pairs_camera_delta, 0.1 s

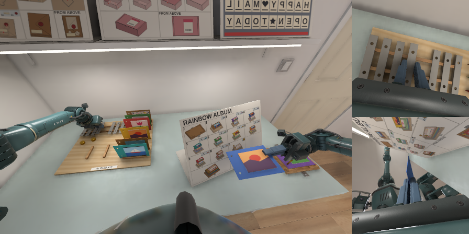R 343 137 444, -97 24 2, 20 75 63, 3. L -482 60 743, -4 37 93, 99 -8 7, 18. Base. Head 4 39. Camera 556, 0 -78 -63

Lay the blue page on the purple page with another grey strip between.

R: position x=+0 y=+0 z=+0 grip=-3 | L: position x=+0 y=-30 z=-23 grip=-9 | base forward=+0 left=+0 turn_left=+0.0 | head pan=+0.0 tilt=-0.1
